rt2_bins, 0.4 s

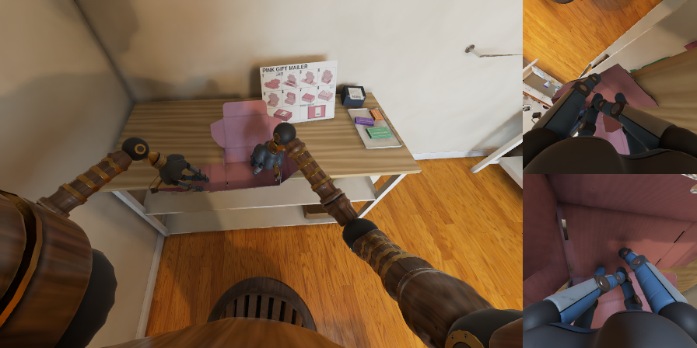R 682 100 830, 12 34 -93, 33 87 36, 0, tips 0 27 161, 32 5 189, -1 34 189, -31 4 189. L 555 362 840, 14 -52 -84, -21 82 -54, 0, tips 0 -28 160, 32 -5 190, -1 -37 190, -32 -3 190. Base. Head 8 55. Camera 108 14 1607, 57 8 -82, 14 -99 0

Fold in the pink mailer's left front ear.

0 127 128 122 128 128 128 255 128 127 129 128 128 128 128 128 128 127 128 128 66 126 125 133 130 128 255 128 128 128 128 128 128 128 128 128 128 128 128 128 128 128 128 128
